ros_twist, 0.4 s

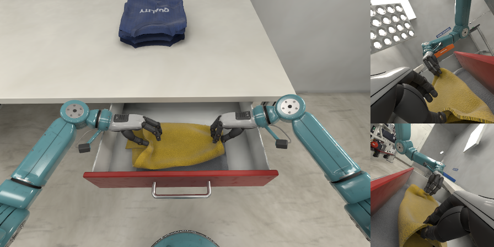R 465 -102 736, -11 39 -92, 22 91 36, 0, tips 16 37 126, 22 50 126, 5 49 127. L 463 110 734, -11 -50 -86, -22 85 -47, 33, tips 15 -23 124, 21 -70 125, 5 -70 126. Base. Head 0 56. Camera 187 0 1239, 56 0 -83, 0 -100 0

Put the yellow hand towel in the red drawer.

right_twist: {linear: {x: 0.000, y: 0.000, z: 0.000}, angular: {x: 0.00, y: 0.00, z: 0.00}}
right_gripper: {position: 0.000}
right_thumb: {thumb_x: 0.000, thumb_y: 0.000, thumb_z: 0.000}
right_index: {index_x: 0.000, index_y: 0.000, index_z: 0.000}
right_middle: {middle_x: 0.000, middle_y: 0.000, middle_z: 0.000}
left_twist: {linear: {x: -0.004, y: 0.002, z: -0.015}, angular: {x: 0.03, y: 0.00, z: -0.01}}
left_gripper: {position: 0.033}
left_thumb: {thumb_x: 0.000, thumb_y: 0.000, thumb_z: 0.000}
left_index: {index_x: 0.000, index_y: 0.000, index_z: 0.000}
left_middle: {middle_x: 0.000, middle_y: 0.000, middle_z: 0.000}
cmd_vel: {linear: {x: 0.000, y: 0.000}, angular: {z: 0.000}}
head: {pan: 0.00, tilt: 0.00}
